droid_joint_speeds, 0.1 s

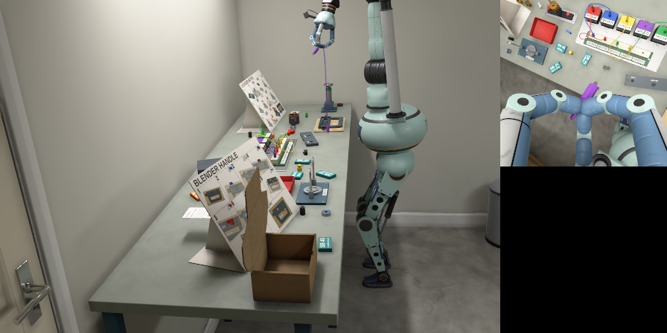R joints -58 -13 101 -7 63 158, 249 343 1334, 26 36 -90, -11 -91 -40, 1, tips 0 -10 132, 5 2 130, -8 5 132. Torso joints 306. Base. Camera 50 2565 1629, 22 -91 -34, -97 -21 -9

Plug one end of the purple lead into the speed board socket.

[-0.07, 0.08, -0.06, -0.04, 0.00, 0.08, 1.00, 0.000, 0.000, 0.000, 0.000, 0.000, 0.000, 0.000, 0.000, 0.000, 0.000, 0.000, 0.000, 0.00]
